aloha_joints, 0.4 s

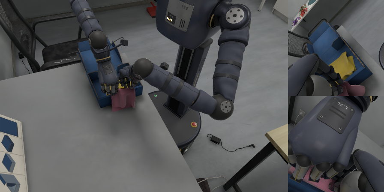R joints 86 38 -100 109 80 -41 8, 474 -23 915, -4 3 -100, 41 91 1, 0, tips 14 38 125, 16 53 126, 3 53 126, -13 47 122, -28 49 109. L joints 51 29 -58 110 84 -80 -47, 401 7 915, 8 -4 -100, 41 91 -1, 0, tips 13 -38 125, 22 -52 126, 5 -52 126, -13 -47 122, -27 -49 109. Torso joints 695. Base. Camera 861 469 1633, -49 -41 -77, -69 72 6
[0.891, 0.501, -1.017, 1.919, 1.473, -1.398, -0.821, 0.00, 0.013, -0.038, 0.125, 0.022, -0.052, 0.126, 0.005, -0.052, 0.126, -0.013, -0.047, 0.122, -0.027, -0.049, 0.109, 1.493, 0.662, -1.750, 1.901, 1.399, -0.721, 0.143, 0.00, 0.014, 0.038, 0.125, 0.016, 0.053, 0.126, 0.003, 0.053, 0.126, -0.013, 0.047, 0.122, -0.028, 0.049, 0.109, 0.695, 0.000, 0.000, 0.000]

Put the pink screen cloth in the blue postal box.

[0.896, 0.432, -1.065, 1.920, 1.403, -1.391, -0.753, 0.00, 0.017, -0.062, 0.115, 0.020, -0.040, 0.121, 0.005, -0.045, 0.123, -0.013, -0.047, 0.122, -0.027, -0.049, 0.109, 1.465, 0.764, -1.755, 1.964, 1.388, -0.686, 0.097, 0.00, 0.017, 0.064, 0.115, 0.019, 0.037, 0.120, 0.004, 0.046, 0.123, -0.013, 0.048, 0.122, -0.028, 0.049, 0.109, 0.695, 0.000, 0.000, 0.000]
